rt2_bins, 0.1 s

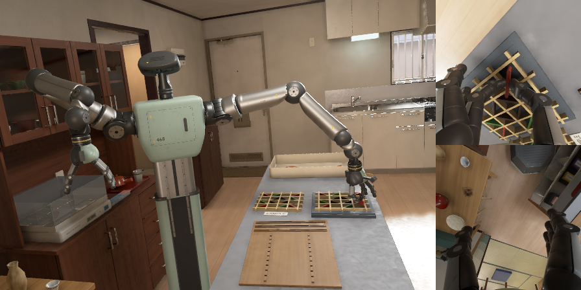R 445 -326 357, 0 0 -100, 0 100 0, 126, tips 0 -75 145, 23 74 147, 0 74 147, -23 74 147. L 348 766 63, -3 11 -99, 28 -95 -12, 0, tips 0 9 144, 23 -78 145, 0 -9 146, -23 -78 146. Base. Camera 1659 -128 687, -96 20 -20, 23 97 -11

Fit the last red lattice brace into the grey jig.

0 128 128 128 128 128 128 0 128 128 128 128 128 128 128 128 128 128 128 128 128 128 128 129 126 127 255 128 128 128 128 128 128 128 128 128 128 128 128 128 128 128
